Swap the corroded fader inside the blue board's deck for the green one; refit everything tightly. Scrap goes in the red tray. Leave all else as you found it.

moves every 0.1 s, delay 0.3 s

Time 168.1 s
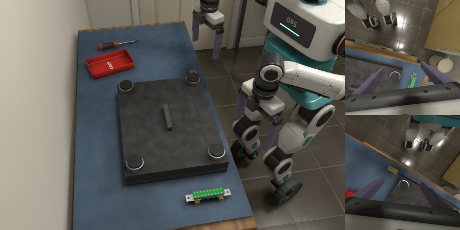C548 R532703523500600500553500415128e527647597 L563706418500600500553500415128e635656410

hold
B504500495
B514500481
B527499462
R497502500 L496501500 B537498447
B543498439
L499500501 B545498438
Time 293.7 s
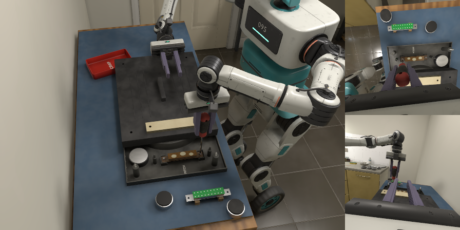C548 R501699478517505402401500483032e509673614 L525716426500600500400500497032e594658400

L500500500500559500500
L501499500500559500500
L501500500500560500500
L500500500500560500500
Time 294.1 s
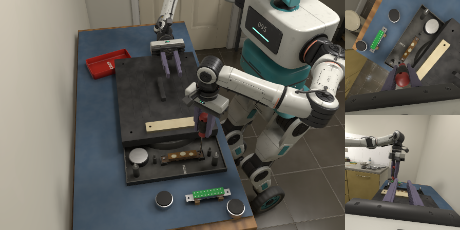C548 R501699478517505402401500483032e509673614 L525716426500600500435500576032e594659399

L500500500500560500500
L500499500500560500500
L501500499500559500500
L500500499500559500500e500500500
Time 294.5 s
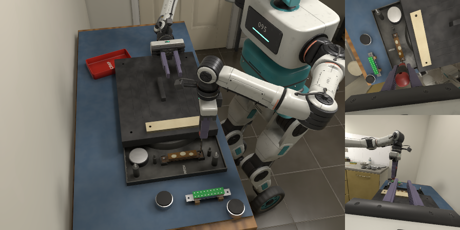C548 R501699478517505402401500483032e509673613 L525716426500600500519500598032e594661399

L500500500500560500500
L500499500500560500500
L500500500500559500500
L500500500500559500500
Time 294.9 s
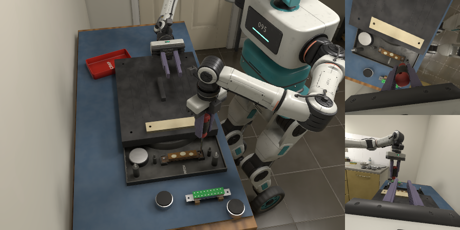C548 R501699478517505402401500483032e509673613 L525716426500600500589500546032e594662399

L500500500500560499500
L500500500500560499500
L499500500500556500500e500500500
L499504500500535501500
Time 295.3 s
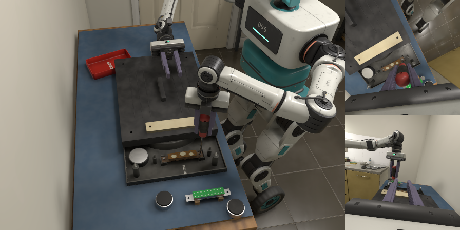C548 R501699478517505402401500483032e509673614 L525716426500600500592500460032e593664399

L500507500500508500500
L500505500500477500500
L501504500500453500500
L501503500500442500500
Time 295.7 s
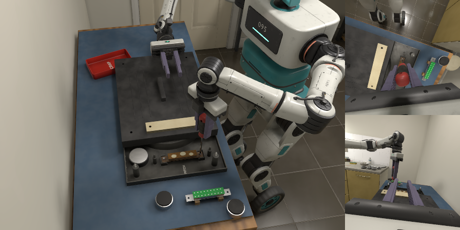C548 R501699478517505402401500483032e509673614 L525717426500600500560500420032e593664399

L501503500500440499500
L500503500501439499500e501497500
L501503500500439500500
L501503500500440500500
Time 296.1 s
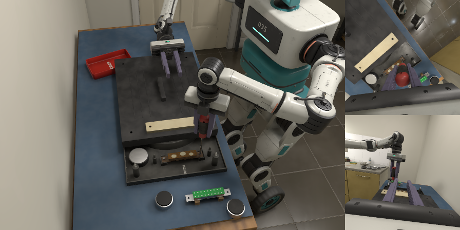C548 R501699478517505402401500483032e509673613 L525717426500600500599500485032e593664399

L500503500501440500500
L500503500501439500500
L500503501500439500500e502495500
L500503501500439500500
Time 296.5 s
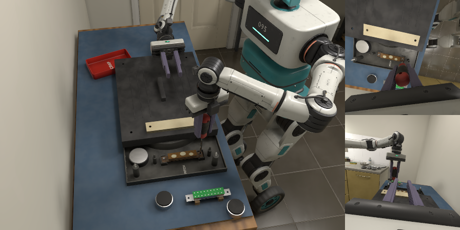C548 R501699478517505402401500483032e509673613 L525717426500600500574500568032e594663399

L500503501500440500500
L500503500501440500500
L500503500501439500500
L499503500501439500500
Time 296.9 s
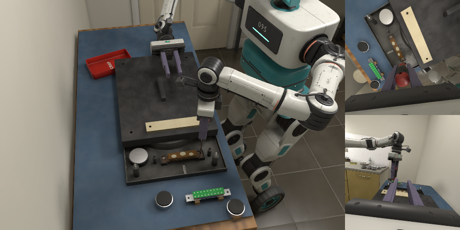C548 R501699478517505402401500483032e509673613 L525717426500600499493501600032e594661399

L499503501500440500500
L499503501500440500500e500494501
L499503500500439500500
L500503500500439500500
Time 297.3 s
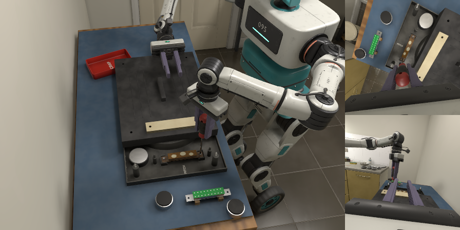C548 R501699478517505402401500483032e509673613 L525717426500600500418500557032e594660399

L500503500500439500500
L500503499500439500500
L500502499500444500500
L500499499500464500500
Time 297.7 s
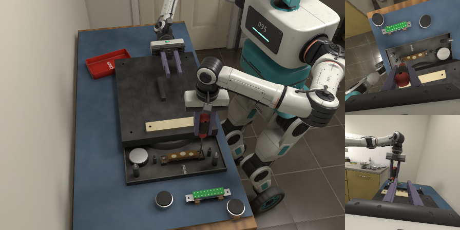C548 R501699478517505402401500483032e509673614 L525717426500600500404500472032e594658399

L500495500500490500500
L500495500500522500500
L500497500500547500500e500500500
L500500500500557500500
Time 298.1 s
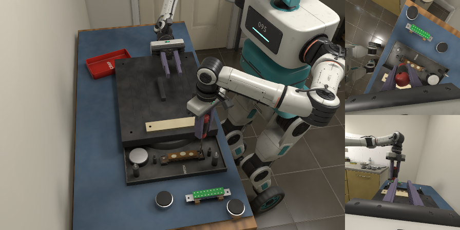C548 R501699478517505402401500483032e509673614 L525716426500600500431500428032e594657400

L500500501500559500500
L500500501500560500500
L500499500500560500500
L500499500500559500500e502502499
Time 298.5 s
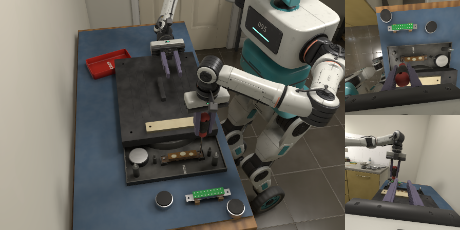C548 R501699478517505402401500483032e509673613 L525716426500600500400500498032e594658399

L500500500500559500500
L500500500500560500500
L501500500500560500500
L501500500500560500500
